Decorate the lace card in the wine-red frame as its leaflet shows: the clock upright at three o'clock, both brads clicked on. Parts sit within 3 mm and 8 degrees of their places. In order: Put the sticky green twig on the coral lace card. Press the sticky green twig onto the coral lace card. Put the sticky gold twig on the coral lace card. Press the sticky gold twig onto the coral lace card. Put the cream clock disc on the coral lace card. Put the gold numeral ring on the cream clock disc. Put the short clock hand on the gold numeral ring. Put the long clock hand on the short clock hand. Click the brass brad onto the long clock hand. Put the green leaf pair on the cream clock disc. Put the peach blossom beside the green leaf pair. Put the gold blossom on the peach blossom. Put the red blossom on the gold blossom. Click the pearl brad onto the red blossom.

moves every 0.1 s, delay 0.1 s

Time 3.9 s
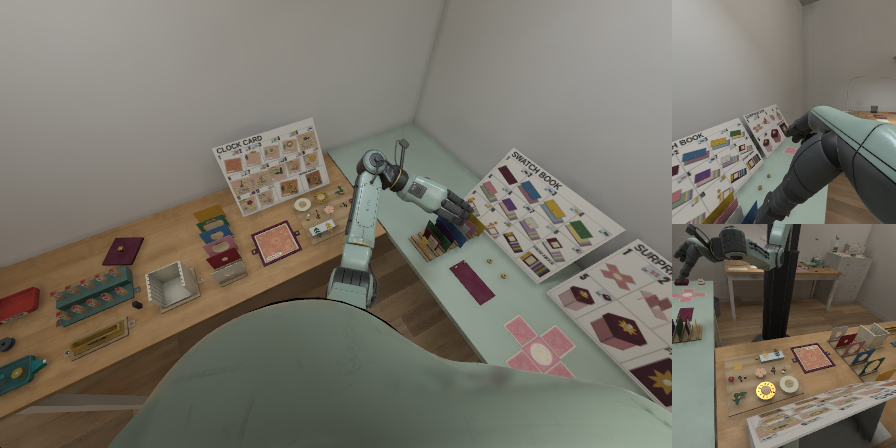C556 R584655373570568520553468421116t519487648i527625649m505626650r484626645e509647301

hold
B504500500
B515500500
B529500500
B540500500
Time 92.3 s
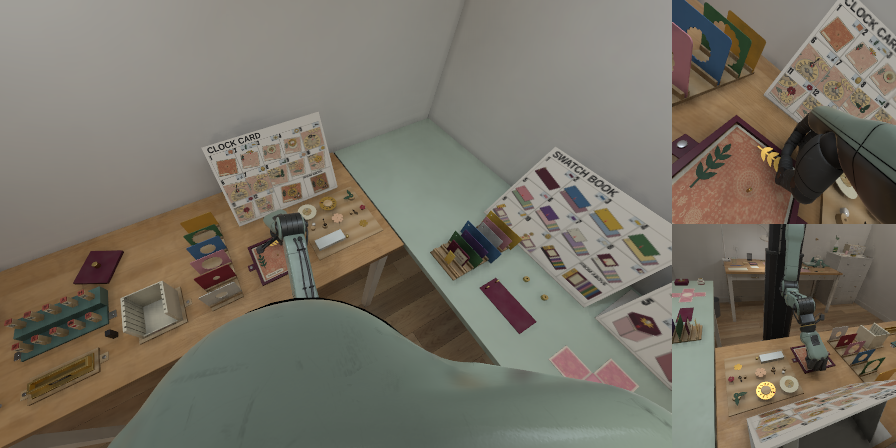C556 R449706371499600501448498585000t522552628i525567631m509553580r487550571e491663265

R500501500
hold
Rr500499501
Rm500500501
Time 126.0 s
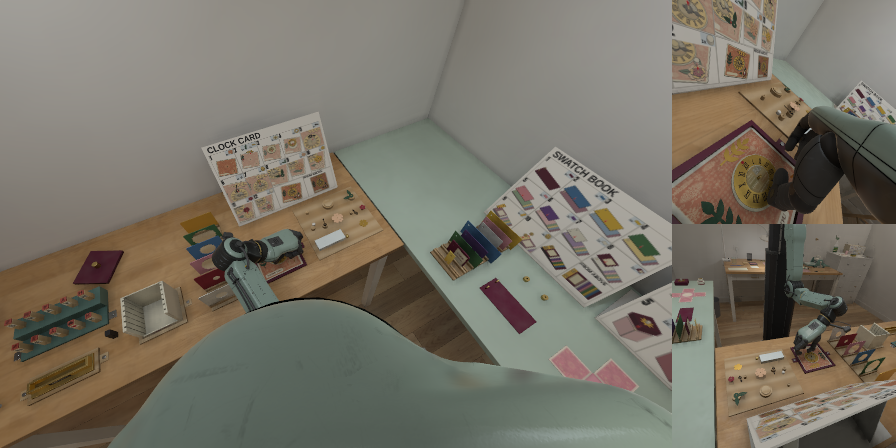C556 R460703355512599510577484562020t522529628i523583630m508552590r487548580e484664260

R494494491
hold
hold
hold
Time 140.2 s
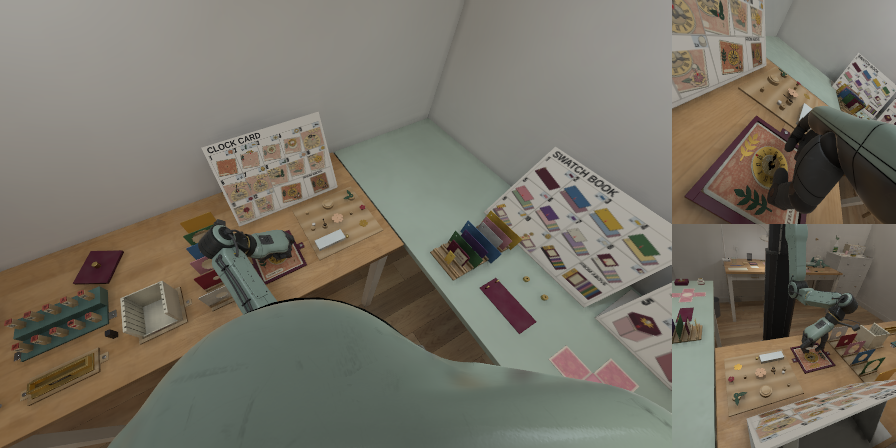C556 R451701353500600504588498548017t522531629i523581631m508552589r487548579e478661267

R509484503512499505500t500510500i501494500
R514485505518499506500i501494500
R517488508523498507500t500496499i500498499
R520490510527498507500t500496498i500496498m500500497r500500497
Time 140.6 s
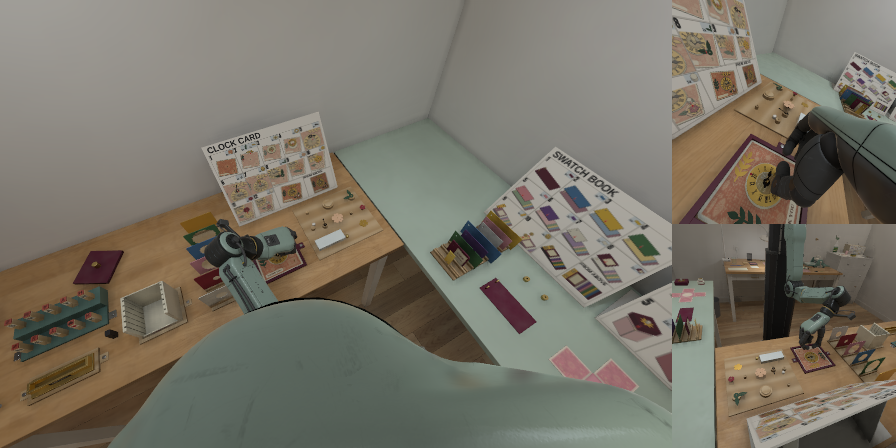C556 R455694357492596526587494548003t522541629i524573631m508552589r487548579e484664260

R525493513528498505500t500497500i500499500m500500501r500500501
R530495518527498502500t500502501m500500501r500500501
R536498525518498497500t500504501
R540501531507498492500t500501500i500499500
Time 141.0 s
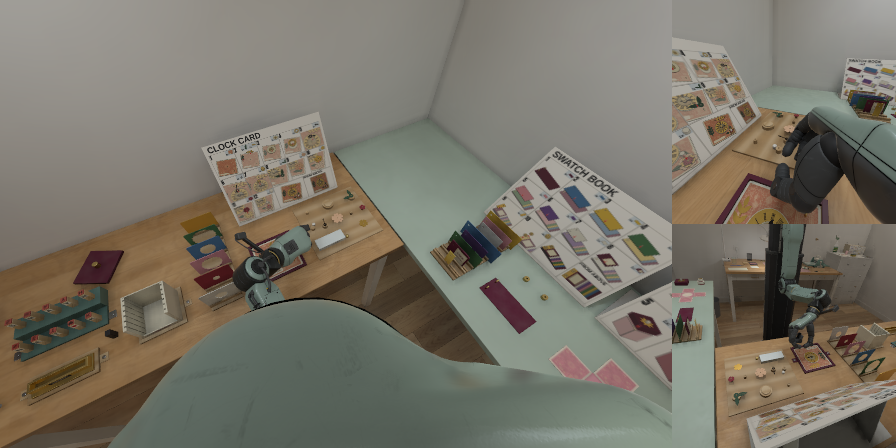C556 R467690365486580559586480547005t522538629i524571631m508552589r487548580e496666244

R537504531494498490500t500502499i500497499m500500498r500500499
R530506527483498491500t500501500i500499500m500501500r500500501
R524506523477498493500t500501499r500500501
R521508521474498494500t500502500i500501500m500500501
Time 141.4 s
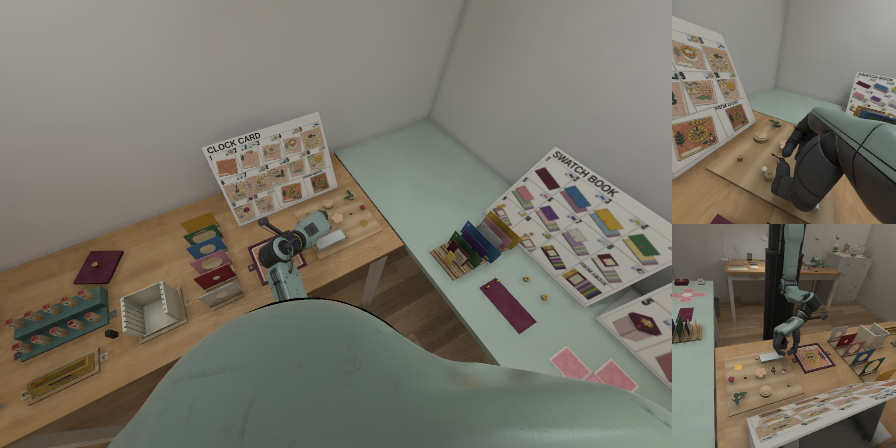C556 R482692377494588546581477554002t522540629i524570630m508553589r487548580e494666250

R518513520473498495500i500501500
R516518518474498496500
R511518512481499498500r500500499
R505514505490499499500
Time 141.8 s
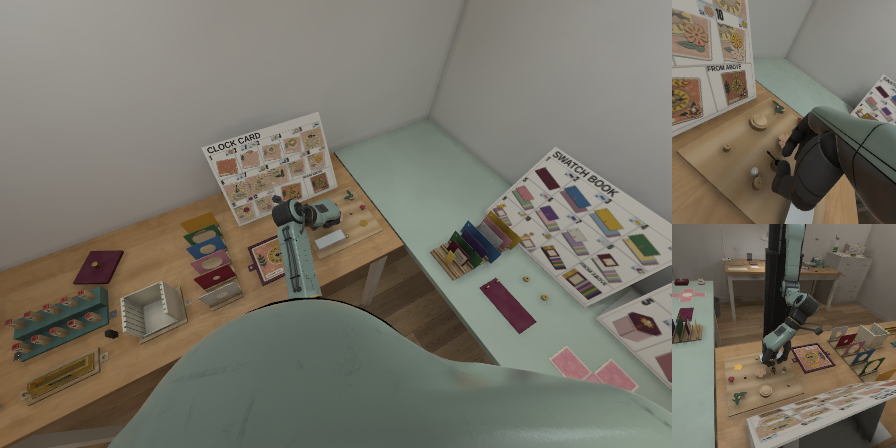C556 R490700384499600509578495562001t522542628i524571631m508552589r487548580e490661272

R502507500
hold
R500500500
hold
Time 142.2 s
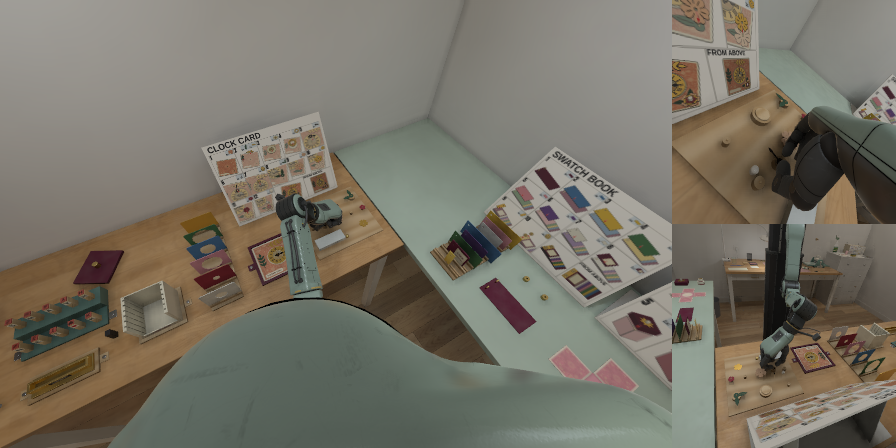C556 R491702384500600504578498563001t522542629i524571631m508552589r487548579e489660277

hold
hold
R501502500
R501504500500501500500
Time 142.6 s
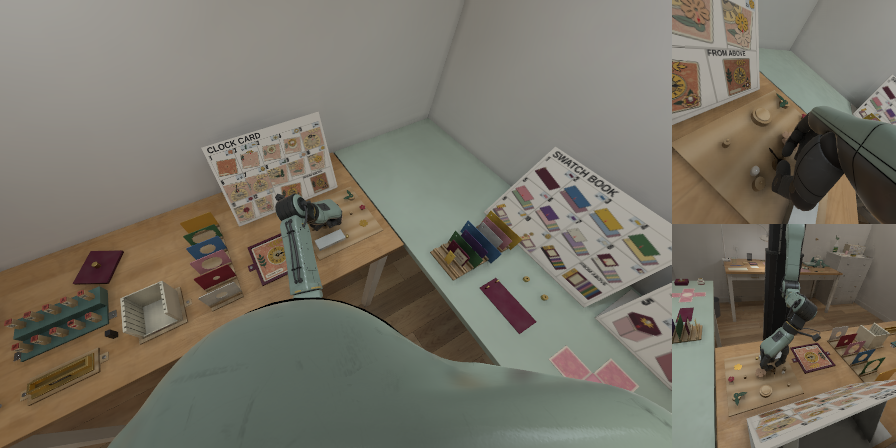C556 R491703385500600504578498563001t522542629i524571631m508552589r487548579e489660277

R501505500
R500505500
R500504500
hold
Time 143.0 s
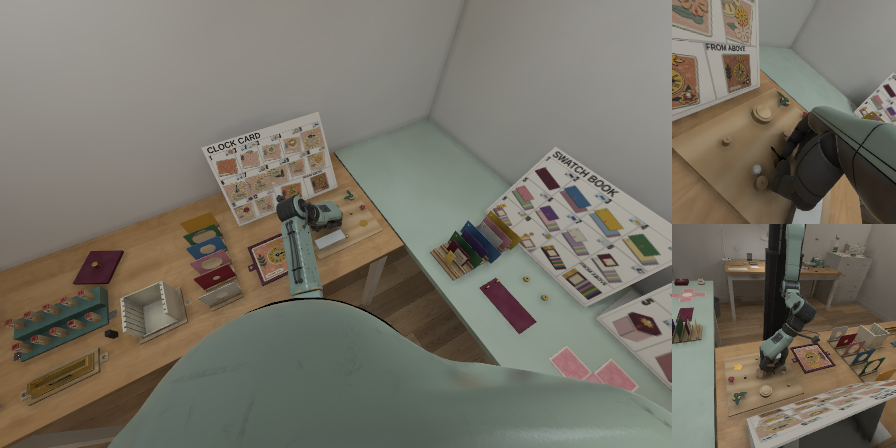C556 R491705384500600504578498562001t522542629i524571630m508552589r487548579e489660277

R500501500
Rt500501500i500499500
Rt500505500i500495500
hold
Rt500500501i500499500
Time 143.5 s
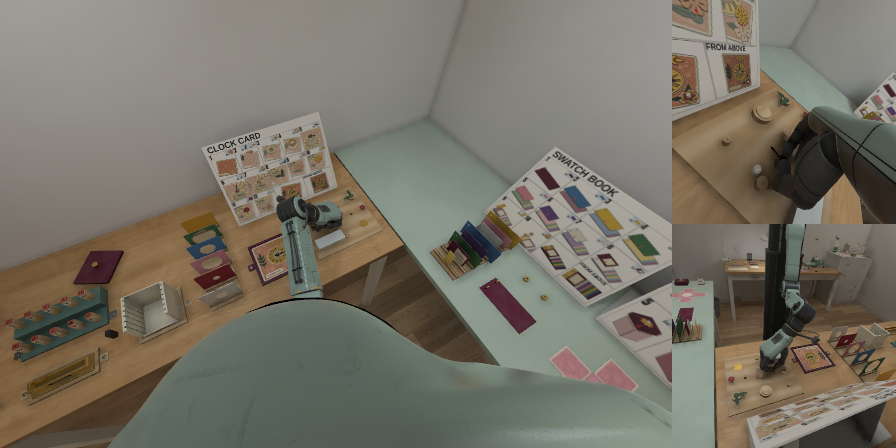C556 R491705385500600504578498562000t522544629i524569631m508552589r487548579e489660277

Rt500501499i500499499m500500499
Rt501503498i501497498m500500496r500500496
hold
Ri501496498m500500496
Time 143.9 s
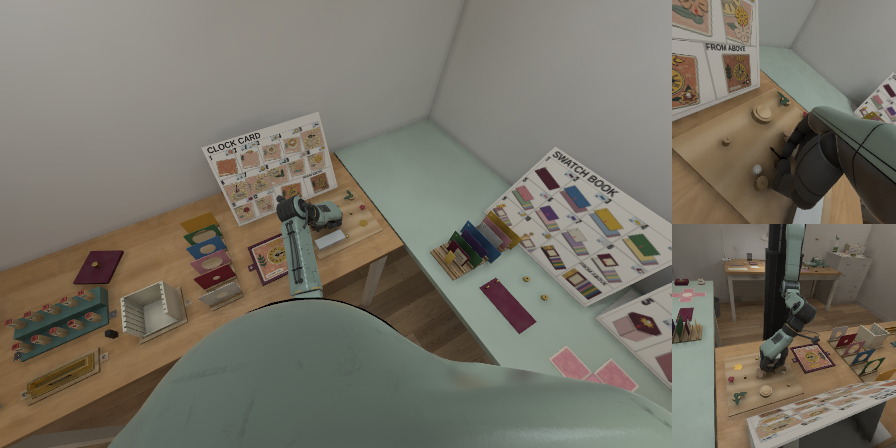C556 R491705385500600504578498562000t522544629i525569630m508552587r487549577e489660277

Rt500504498m500500496r500500497
R500499500
R500497500m500500496r500500497
R500494500m500500496r500501497
